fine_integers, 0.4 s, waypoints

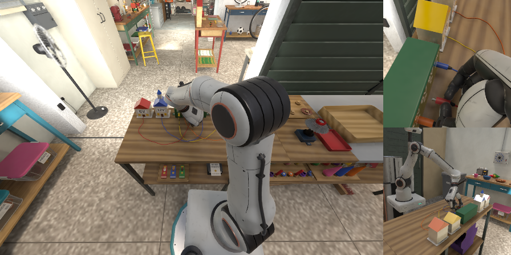R 610 205 902, 40 27 -88, -3 -95 -30, 0, tips 25 51 155, 26 79 157, 9 63 91, -14 61 81, -31 59 73. Camera 18 162 1516, 64 4 -77, 6 -100 0
61008,20460,90151,-27827,1373,-5760,0,2482,5078,15456,2600,7858,15651,924,6309,9069,-1413,6069,8078,-3069,5855,7333

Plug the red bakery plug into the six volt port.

61899,20684,90055,-28001,1461,-5157,0,2582,5629,15256,2700,7408,15452,922,6322,9053,-1436,6131,8016,-3040,5920,7288
